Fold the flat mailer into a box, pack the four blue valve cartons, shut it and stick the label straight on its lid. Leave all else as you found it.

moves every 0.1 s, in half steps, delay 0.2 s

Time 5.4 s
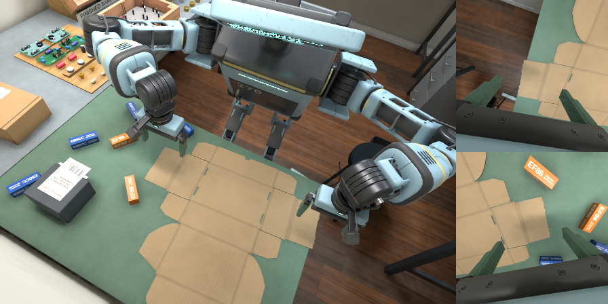C555 R470661365500600499408501539110e423618426 L576661312500600500408500539110e645617344

hold
R500496500 L500496500
R500486500e499510496 L500486500e497512495
R500472500e501510492 L500472500e496514492
R500460500e502496492 L500462500e496502494
R500452500e506482496 L499450502e493488496
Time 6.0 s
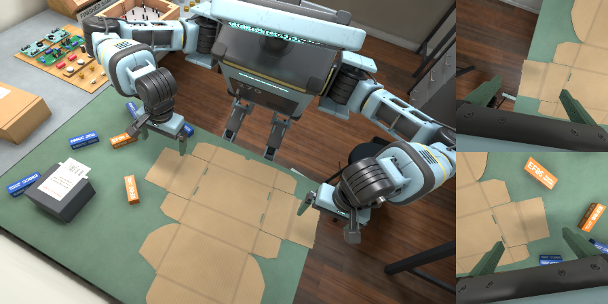C555 R470658365500600499408501539110e423620425 L576657312500600500408500539110e645618343

R500444500497500501500e506478496 L499444502e491482495
R500446500e506472496 L500446500498500499500e492476498
R500456500e507472498 L500456500e496476501
R502458501e507470498 L500456500e494476500
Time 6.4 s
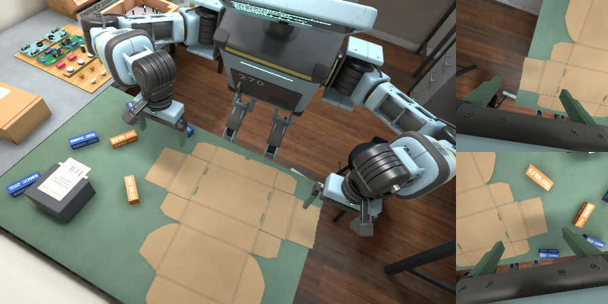C555 R470646365500600498408501539110e424615424 L576646312500600499408500539110e643614342

R500456500e506466500 L498456499e493472502
R500452500e506464500 L498454499e493470502
R500458500e506466500 L500458500499500502500e495472503
R500464500e506470502 L500464500e497474503
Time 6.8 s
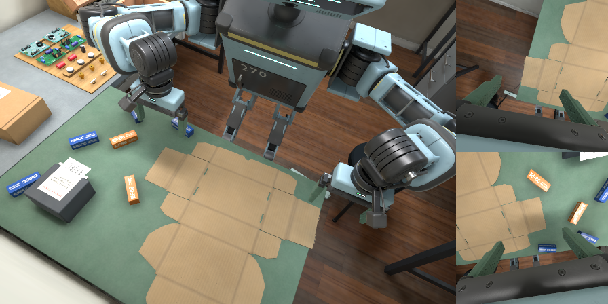C555 R470637365500600498408501539110e425607424 L576636312500600499408500539110e641608342

R500462500e506468502 L502464501500500500500e494472504
R500460500e508464502 L500460500e492470504
R500462500e507466504 L500460500e492472506
R500464500e509466505 L500464500e492474506
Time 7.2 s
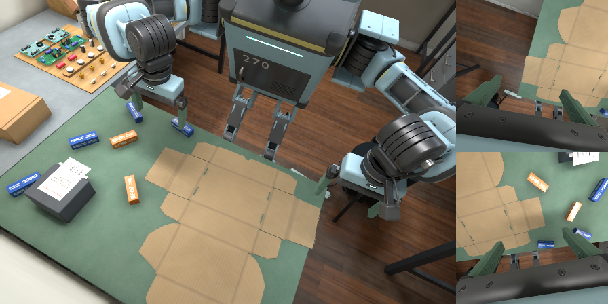C555 R470628365500600498408501539110e427600425 L576627312499600499408500539110e640602343

R500468500e509468505 L500470500e491476508
R500482500502500501500e508476507 L498484499503500499500e491484508
R498498499503500499500e508494502 L498498499e490500505
Le492508499
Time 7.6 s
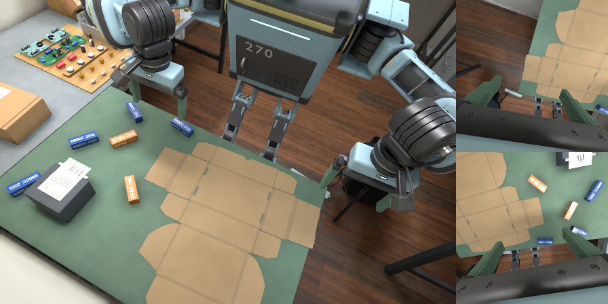C555 R470621365500600499408500539110e429593426 L576621312499600499408500539110e638597345

R500504500
hold
hold
hold
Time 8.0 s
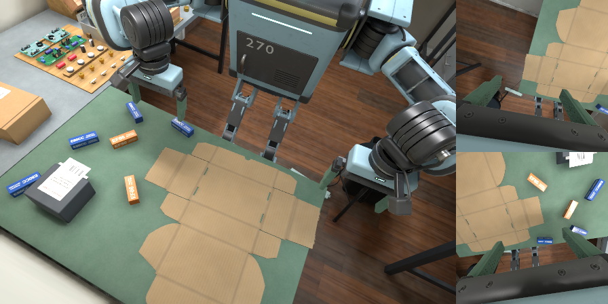C555 R470622365501600499408501539110e429595426 L576621312500600500408500539110e638599345

L500500500 B501498506
B504493521
B509486539
B512481553
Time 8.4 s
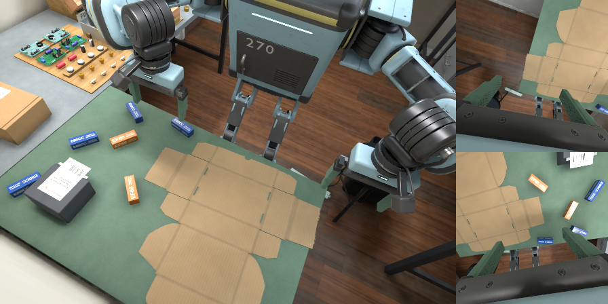C555 R471622363500600499407501537110e428594422 L579621313500600500407500537110e639599347

B514478560
B514478562
B513480557
B510484545
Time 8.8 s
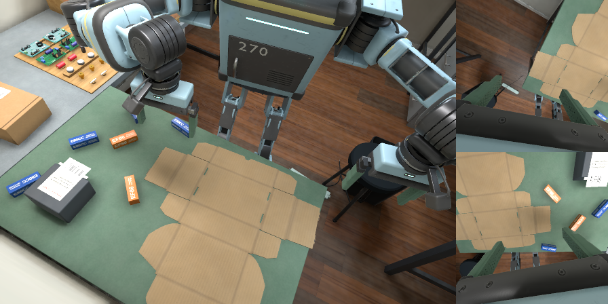C555 R478622347501600500402501520110e427594398 L593621316500600500402500520110e647599360

B506490529
B502496512
hold
hold
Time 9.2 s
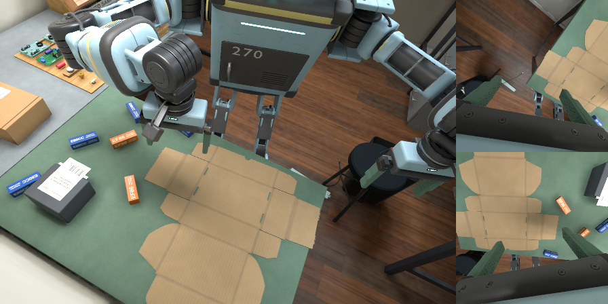C555 R484622338501600500401501511110e428594385 L601621319500600500401500511110e651599368

hold
hold
R492546498501510498460e483502513 L456532492499506502460e485490489
R484592497499518496460e469506526 L415564483501512503460e465478478
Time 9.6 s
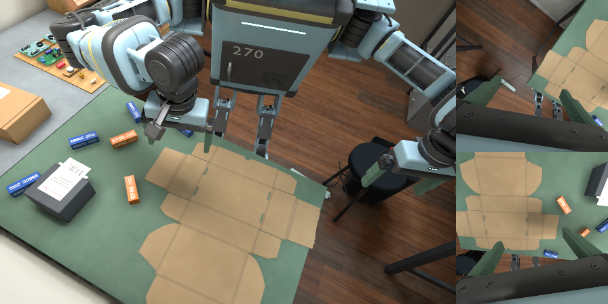C555 R484622339501600499401501511110e428594385 L601621319500600500401500511110e651599368

R478614497499522496460e468524527 L397578479501516503460e447490468
R480608496497524495472e478540522 L397574479499516504471e437512467
R486610498499524496500e483550520 L399578480501516504500e428528468
R489608496499522496500e488554517 L401578481501516504500
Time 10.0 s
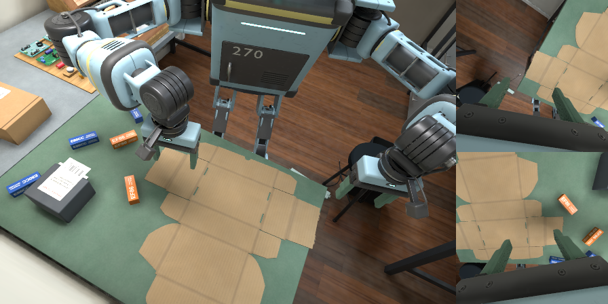C555 R480644338503600499404504526066e422599390 L581636315498600501402498521067e641598362

R488610498499514497500e493558517 L405584482501516504500
R490612499e500558513 L411592484501516504500
R494606498 L423596485499512504500
R499604502 L437610488499508502500
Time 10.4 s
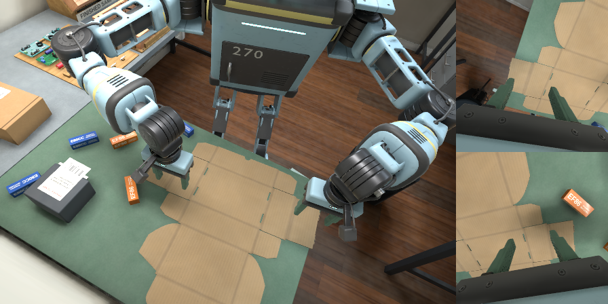C555 R478668337505600498407506537066e420611393 L561654311495600502406495533066e624605356

R500564500 L459620491
R500520500 L478616495
L492572498
hold
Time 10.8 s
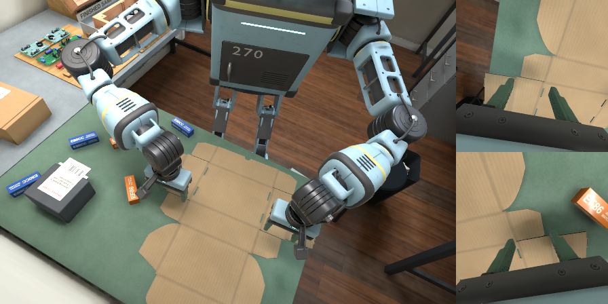C555 R478682337505600498407506537066e422618394 L551679308495600503407494536066e612618357

L500500500
R498500499
R498506499 L502506501
R501534498 L500534500
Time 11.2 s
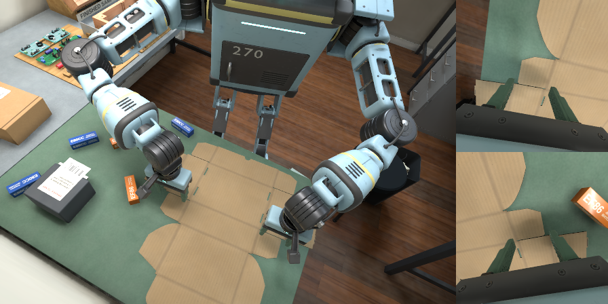C555 R478682337505600498407506537066e422618394 L551682308494600502407494536066e611619357

R501560498 L500560500
R503554499 L497554501
R505530497 L496530501
R510510495 L491510503
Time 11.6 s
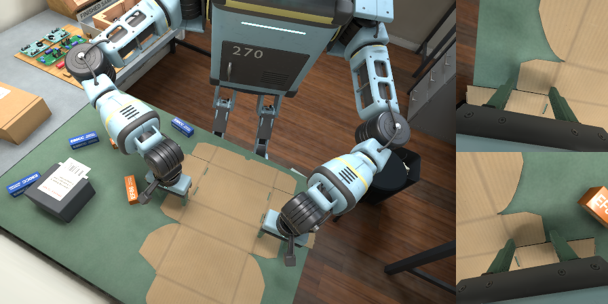C555 R478692337505600498407506537066e423622394 L551692309495600503407494536066e609624358

R514506494 L486506506
R516502495 L486502506
R512496495 L488496505501502503500
R509484497499500496500 L490484505
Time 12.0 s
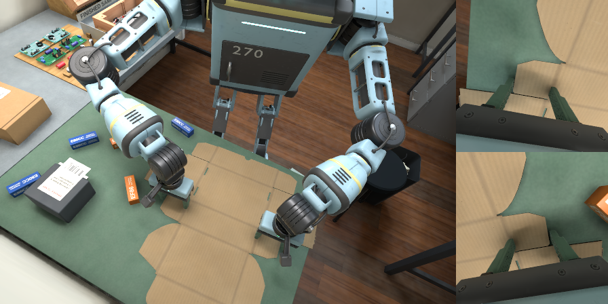C555 R479692336504600498407505537067e425622393 L549692309496600502407495536067e608624358

R510470495498500493500 L488470505502500507500
R514458494495500488500 L483458507505500512500
R521452492493500483500 L478454510507502517500
R531450489490498478500 L470450514509502524500
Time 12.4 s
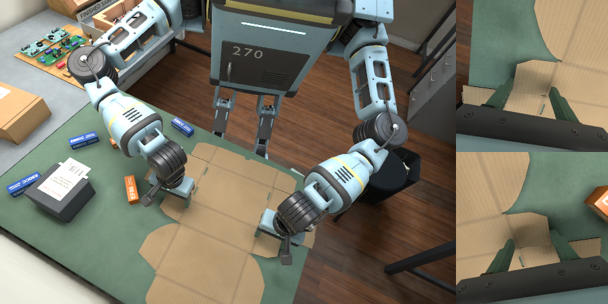C555 R480687336507600497407508537068e424621393 L549687309493600503407492536068e609623358

R528454490488498471500 L471456512512500529500
R490482505485500463500 L509482497515500537500
R451514522485500462493 L550514481517500539493
R453538521486500466500 L548540482514500534500e537530516
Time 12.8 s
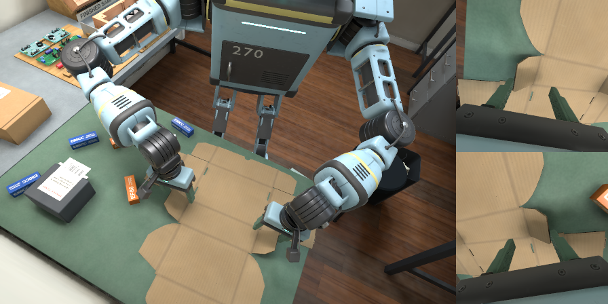C555 R482679335526596490411528535066e418620399 L547679310474596510411472535066e615623359

R483550507488500473500 L515550492510500526500
R512538495495500484500 L488538505506500514500
R525512487498500493500 L474512510502500507500
R527486488 L474486510
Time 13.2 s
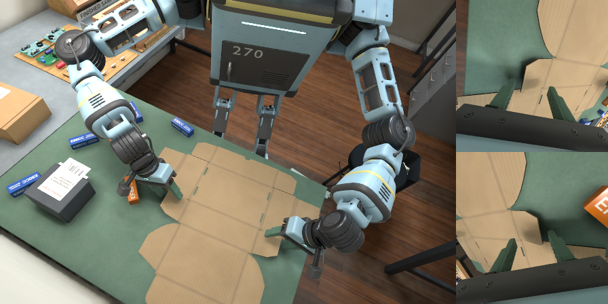C555 R477688337544588483418547533060e412625410 L551688308456588518418453532060e618629362

R521476492 L477476512
R526464490 L473464512
R536460486500500500490 L464460514500500500490
R543464483e517486468 L457464516
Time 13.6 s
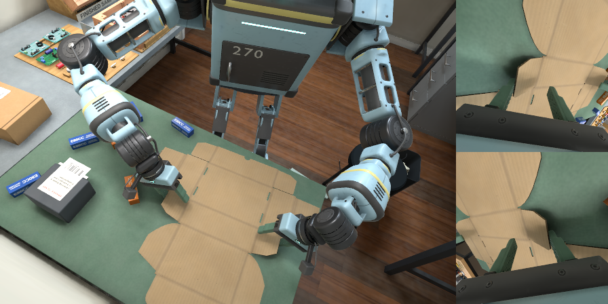C555 R483683335545588483418548532060e414624407 L546683311455588517418452532061e618628361

R548476482501500503482 L451476520499500497489
R549494480 L451496522
R551510479 L450510519
R546528481499500497500 L454528519501500503500
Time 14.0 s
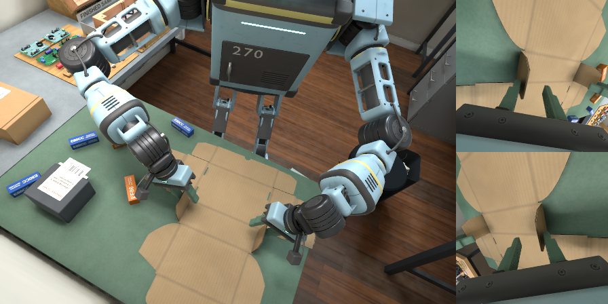C555 R493678331544588483418547532042e419622399 L536678314457589517418453532042e613627360

R538538485497500495500 L461538517503500505500
R526542490 L473542512
R513532494498500499508 L486530506499500502508
R486488506505500512500 L515486492495500488500e505478491
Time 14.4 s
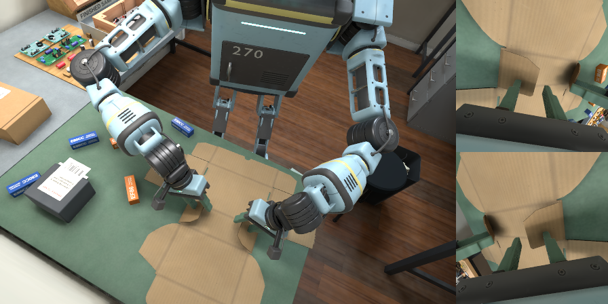C555 R501685328545587482419549532042e425627395 L527685318455587518419451532042e607631361

R456440519511500525518 L545440483490500474520e522444478
R435416532512500533500 L570416479486500466500e535430478
R431428549515500537500 L583430489486500464500e543440484
R453458579513500532500 L587460522488500471500
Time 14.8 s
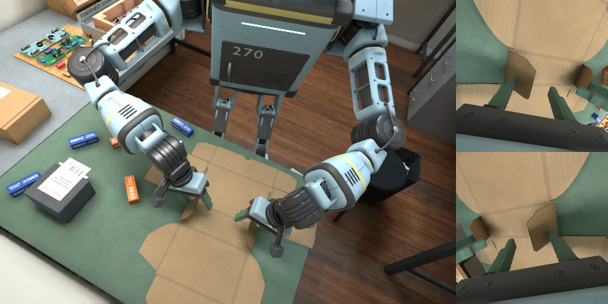C555 R494676331532594487412534534066e423620394 L535676315469594512412467535066e611622358

R483490606510500522500 L587492564492500479500
R504512617508500515500 L579516589495500484500
R517522617506500513500 L568524596497500489500
R526532614505500510500 L558534599499500491500e574512532
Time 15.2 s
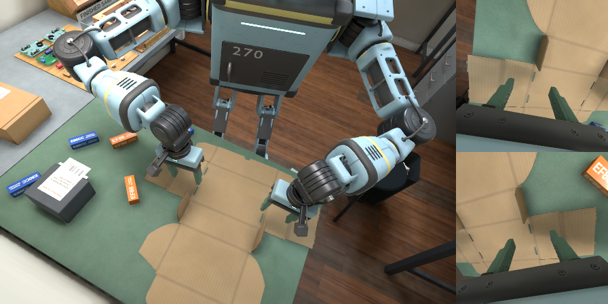C555 R488672352514599494408515536066e417615399 L554672326486599504408486536066e628619360

R530538609504500508500 L554538599498500493500
R530538609504500508500 L551540601498502493500
R531534600504500506500e511528499 L548538593500502494500
R519522563 L530522558
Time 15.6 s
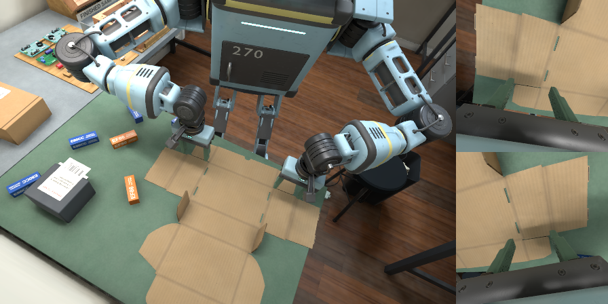C555 R494679376507600497407508537066e416621401 L566679348492600502407492537066e643622368

L511506518501500498500
L499502502
L498502499
hold
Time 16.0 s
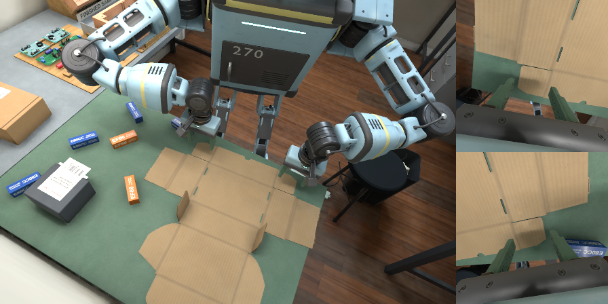C555 R496682384506600498407506537066e417623401 L569682355494600502407494537066e647623371

hold
R500534500 L500532500
R499564502 L498562499
R501558503 L497558501
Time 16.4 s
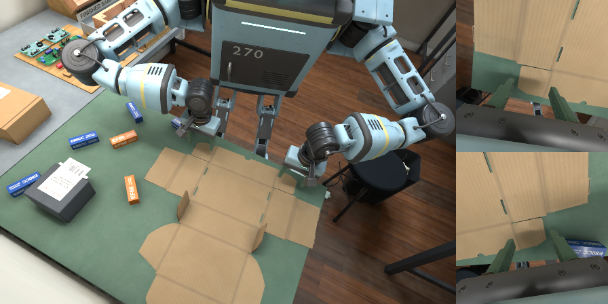C555 R496685384506600498407506537066e418624402 L569685355495600502407494537066e647624371

R504530499 L496530501
R510512495 L491512503
R514506494 L486508506
R516504495 L483504507501500503500
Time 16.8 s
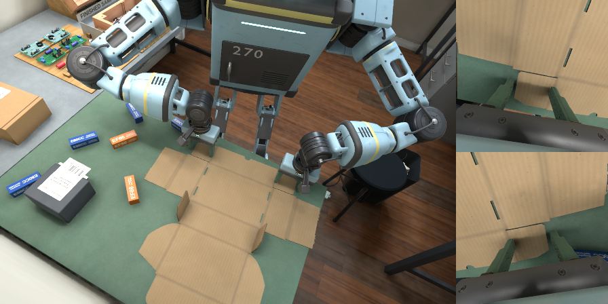C555 R497692384504600498407505537067e419628402 L569692355496600501407496537068e645628372

R512498495 L486498506
R508484496 L490486505e501490496
R510470495497500495500 L488470505504500508500
R514458494494500487500 L483458507506500513500
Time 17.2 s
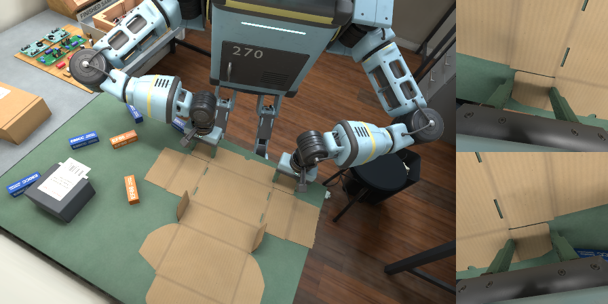C555 R498691383504600499407505537068e421628401 L568692356496600502407496536068e644628371

R520454492492498480500 L478454510506502519500
R529450488491498476500 L471450512509502524500
R527454488488500471500 L473456512512500529500
R491482503486500464500 L509482497514500536500
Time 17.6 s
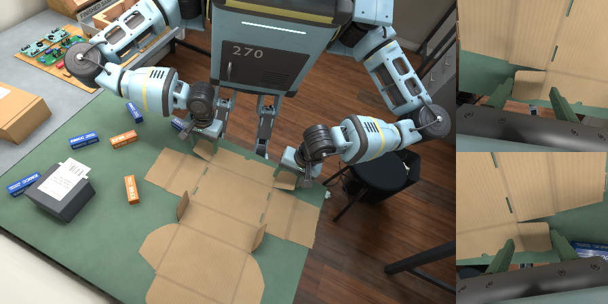C555 R501682382514599495408515536068e418624402 L565682357487599505408486536068e647625371

R451514520485500462493 L549512480517500539493
R453536521485500468500 L546536481514500534500
R482550511487500475500 L519550494510500526500
R509538497493500483500 L491540503505500516500
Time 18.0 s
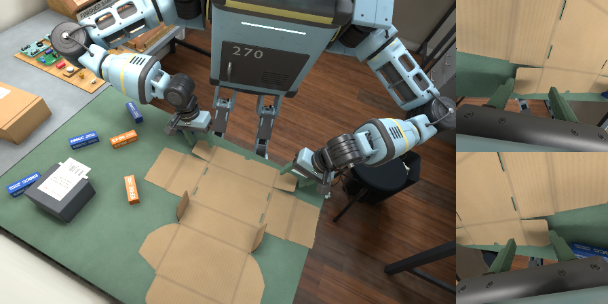C555 R495683385538591485415540533060e404621423 L571683355462591515415460533061e659625381

R525512487497500491500 L474514508503500509500
R528490486 L471490512e489498488
R524478491e509500471 L475478511
R526464490 L474464510
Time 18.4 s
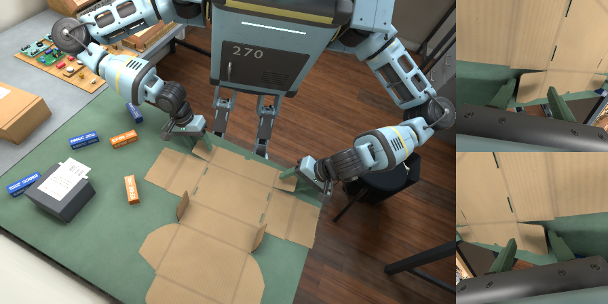C555 R498687383545588482418548532060e405624424 L567687356455587518419451532061e658628382

R533458488500500500490 L466458514500500500489
R541464484502500501500 L459462516499500497500
R546474481501500503484 L454476519499500497489
R549494478 L450494519499500497500
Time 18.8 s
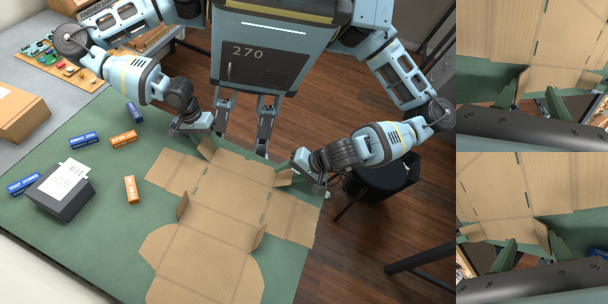C555 R505679380545588483418548532050e408624416 L560679359456588518418452532050e655627379

R552510477 L449510521
R546526481 L453526521501500503500
R541536484499500497500 L458536518503500505500
R529540488497500495500 L471540512
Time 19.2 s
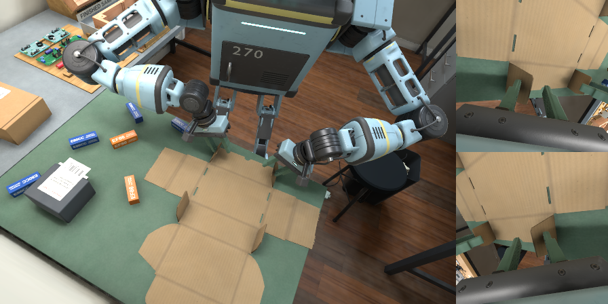C555 R516680376544588483418547532043e417629406 L549680363456588517418453532042e647630374

R516534495499500496508 L486534506501500503508
R485490508505500510500 L514490494495500490500
R454440519510500526522e492446472 L546440481490500474524e508446475
R424416520512500535500 L569416461484500465500e512424470
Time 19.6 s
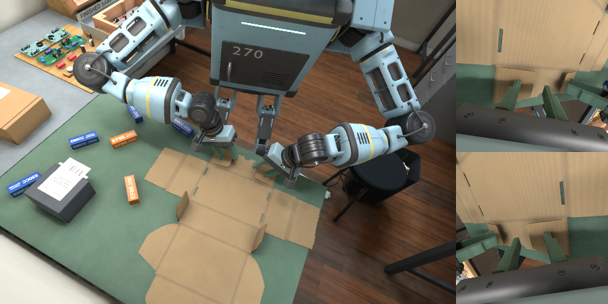C555 R519685375543589484417546533051e420633404 L547685364457589517417454533050e644633374

R405426520515500537500 L582428449486500464500e515428480
R390456502514500530500 L581456425489500469500
R378486479510500522500 L572486401492500479500
R375516470509500518500 L564518393495500484500
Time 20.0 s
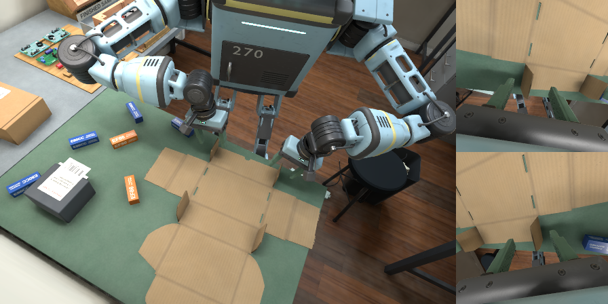C555 R500670378520598492409522536066e414617403 L563670353480598507409479536066e647619370

R380534467506500514500 L560536391494500486500
R388552468506500514500 L559554397494500486500
R399560469505500512500 L554560406494500487500
R435542481502500507500 L534542442
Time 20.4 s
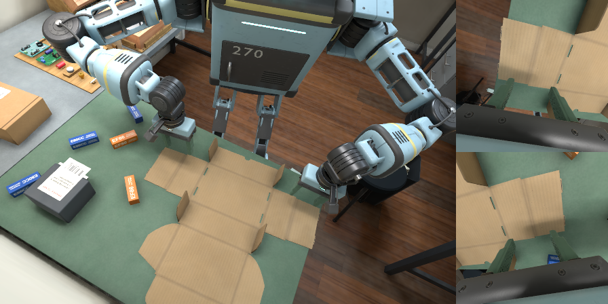C555 R474677371509600497407509537066e405613416 L577677330491600504407490536066e646618369

R475514494 L513518479
L501502498
hold
hold
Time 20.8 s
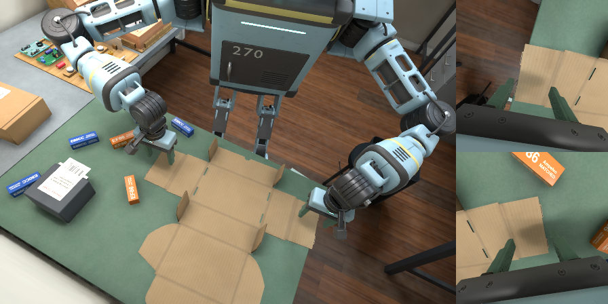C555 R465682368506600498407506537066e404614419 L581682323494600502407494536066e644619368

hold
R500500500 L498500499
L498500499
hold
hold
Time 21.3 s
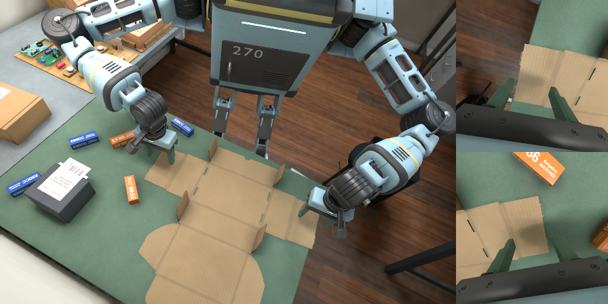C555 R465682368506600498407506537066e404614418 L581683323494600502407494536066e644620368

R500532500 L498530499e494506498
R499560497 L498558499
R501554498 L500554500
R501530496 L498530499
R509514497 L492514504
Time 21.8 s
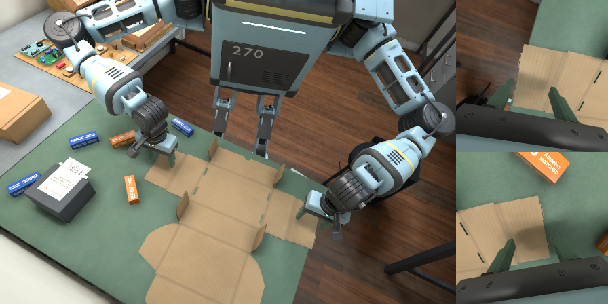C555 R465690368506600498407506537066e405617418 L580690323494600503407494537066e643623368

R514506496 L486504506
R514504496 L486500504
R512498495 L488496505
R509484497 L488482505
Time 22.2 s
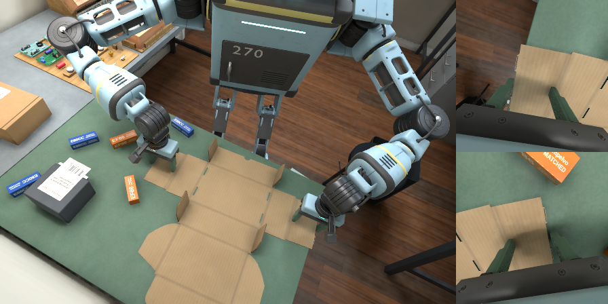C555 R466692367504600498407505537067e406618416 L580693323495600502407494536067e642623368

R509468497497500495500e494482498 L486466506501502503500
R516454495496500492500 L481454506502502507500
R523448493495498488500 L478450510505500510500
R532448487494498486500 L468450513506500513500
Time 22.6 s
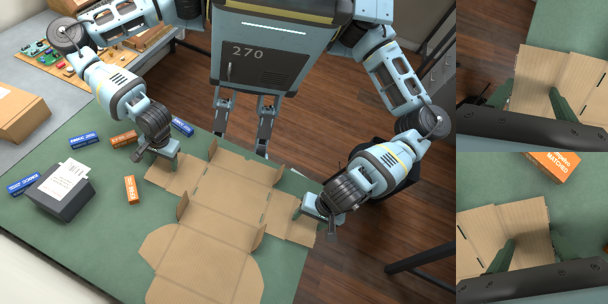C555 R467688367505600498407506537068e406616416 L579688323495600502407494537068e643622367

R537454485495500484500 L463454515506500514500e501484496
R543458483492500480500 L456460519506502519500
R538466485490500478500 L466468514510500522500
R492482504488498471500 L512482495514500530500
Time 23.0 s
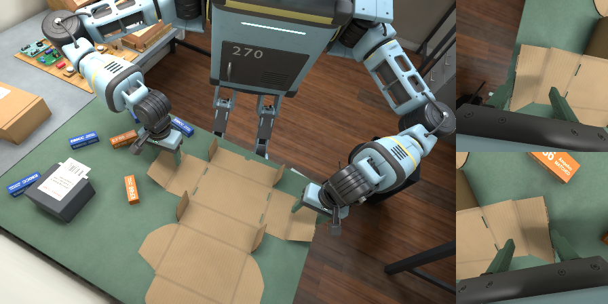C555 R473678365514599495408515537067e405613415 L573678325486599505408485536067e643618367

R443498526485498462500 L559498475515500537500
R431524532484500457500 L570524472516500541500
R448544523483500461500 L552544481515500538500
R482556505489502475500 L517558493509498524500
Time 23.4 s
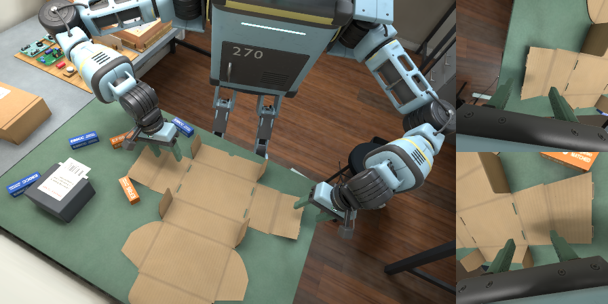C555 R468675367536592486414539534066e398609435 L578675323464592515414461534066e650622372

R511552491 L486554504
R525528489 L474530510
R522500490 L476498509500500500500
R524466491 L478464510e501482492
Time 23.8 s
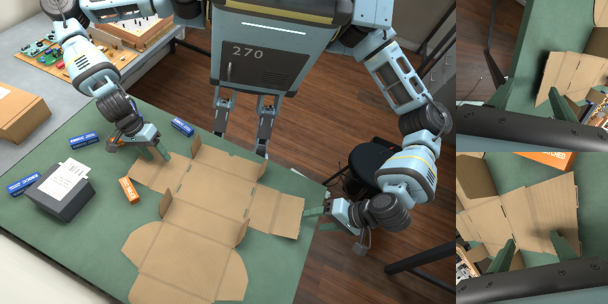C555 R466686368550585481421553531066e398611437 L580686323451585519421447531066e650628375

R526440490 L476440509
R532426487 L469426511
R538428485 L461426517
R551430479501500504500e509492452 L449428521499502496500
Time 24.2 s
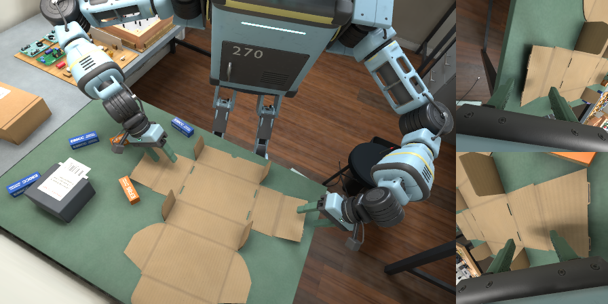C555 R471677365549585480421553531066e398610435 L575677324451585519421447531066e650624373

R559434475502500507494 L442434523498502493494
R562446472504500508500 L437448526496500492500
R566458473504500508483 L434458527496500492488
R572474471 L428474529e458484474
